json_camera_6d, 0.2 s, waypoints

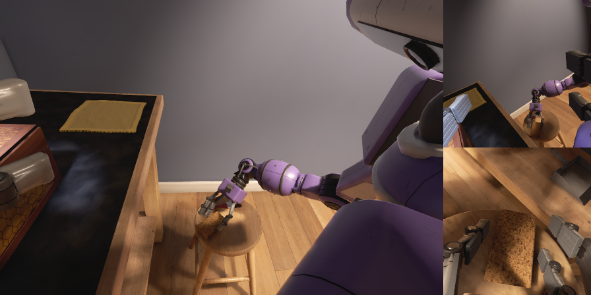R -35 285 895, -59 81 -6, -69 -47 55, 80. L -192 -32 182, 43 -39 81, 89 31 -32, 128. Camera 1251, 9 -81 -58
{"right": {"position": [-0.035, 0.285, 0.895], "rotation": [-0.419, -0.365, -0.831, -0.690, -0.466, 0.553], "gripper": 0.080}, "left": {"position": [-0.192, -0.032, 0.182], "rotation": [0.127, -0.867, -0.482, 0.893, 0.311, -0.324], "gripper": 0.128}}

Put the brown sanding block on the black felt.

{"right": {"position": [-0.036, 0.292, 0.900], "rotation": [-0.423, -0.361, -0.831, -0.689, -0.468, 0.553], "gripper": 0.080}, "left": {"position": [-0.192, -0.032, 0.181], "rotation": [0.127, -0.867, -0.483, 0.893, 0.312, -0.324], "gripper": 0.128}}
